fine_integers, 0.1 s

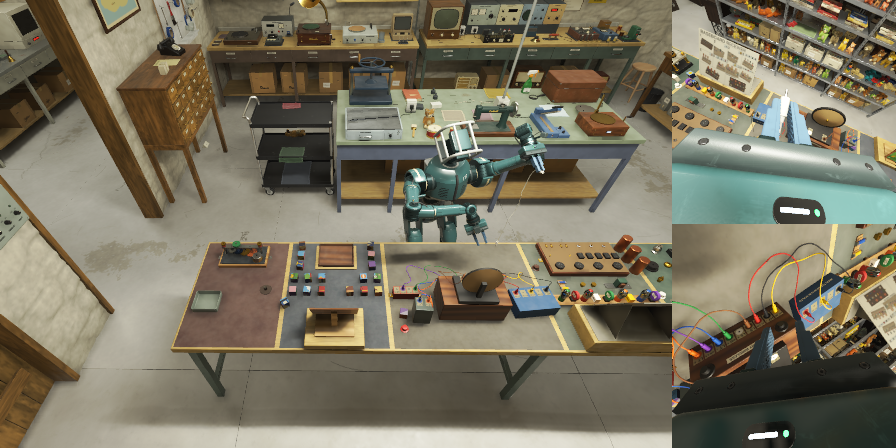R 483 7 1054, 50 31 -81, 20 87 46, 31. L 466 187 1491, 88 0 -48, 0 -100 0, 11. Base. Camera 1552 -1057 2500, -69 16 -71, 25 97 -2
48275,743,105414,4302,25805,5624,3146,46556,18722,149093,-26975,-61,-16090,1098,0,0,0

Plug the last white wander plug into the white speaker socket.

46878,1274,104577,2160,25530,5810,3146,46539,18710,149106,-26970,-57,-16088,48,0,0,0
